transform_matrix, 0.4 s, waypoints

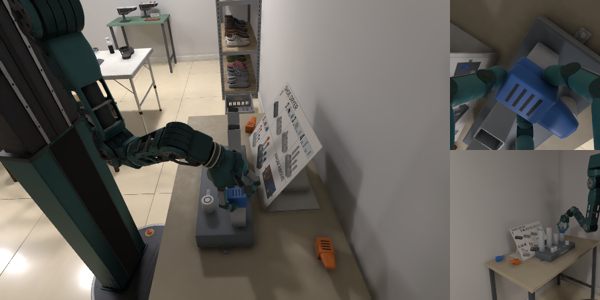R 473 -59 177, 22 14 -97, -95 -20 -24, 42, tips 0 -28 152, 25 15 152, -26 15 152. Base. Camera 553 -496 689, -19 76 -62, 98 20 -6
matrix: 0.226 -0.949 0.219 0.473 -0.970 -0.199 0.137 -0.059 -0.087 -0.243 -0.966 0.177; gripper: 0.042; thumb: 0.000 -0.028 0.152; index: 0.025 0.015 0.152; middle: -0.026 0.015 0.152
base: 0.000 0.000 0.000

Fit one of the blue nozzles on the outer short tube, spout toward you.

matrix: 0.225 -0.949 0.220 0.473 -0.970 -0.199 0.137 -0.059 -0.086 -0.244 -0.966 0.176; gripper: 0.030; thumb: 0.000 -0.027 0.151; index: 0.021 0.014 0.151; middle: -0.021 0.014 0.151
